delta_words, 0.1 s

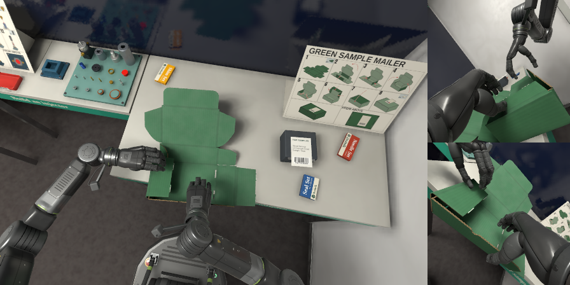R -58 825 91, 4 99 9, -3 -9 100, 75, tips 15 2 125, 21 92 126, 4 93 125, -12 92 122, -28 93 108. L -192 812 193, 71 70 -5, -70 71 5, 24, tips 16 -26 125, 21 -66 125, 4 -65 125, -12 -66 122, -28 -69 109. Base. Camera 1715, 0 94 34, 100 0 0

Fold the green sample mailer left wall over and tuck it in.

R left 17 up 20 near 2 tipaway 7 ccw 3 tipright 2 open 9t500495500i500505500m500504500r500506499l501503499 L left 2 down 4 tipaway 0 open 9t496510501i500500500m500500500r500500500l500500500 B500500500
